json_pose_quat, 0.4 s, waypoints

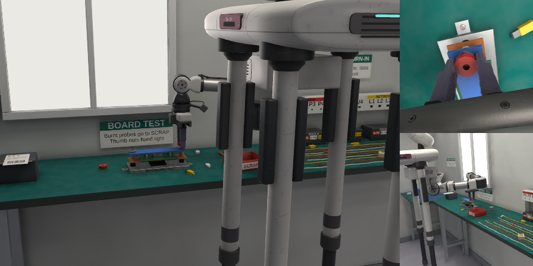R 638 164 88, 0 0 -100, -100 -2 0, 27. Base. Camera -941 554 520, 93 -27 -23, -28 -96 1
{"arm": {"position": [0.638, 0.164, 0.088], "rotation": [0.001, -0.713, 0.701, -0.001], "gripper": 0.027}, "base": [0.000, 0.000, 0.000]}

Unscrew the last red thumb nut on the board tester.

{"arm": {"position": [0.638, 0.163, 0.088], "rotation": [-0.002, -0.956, 0.293, -0.003], "gripper": 0.000}, "base": [0.000, -0.001, 0.001]}
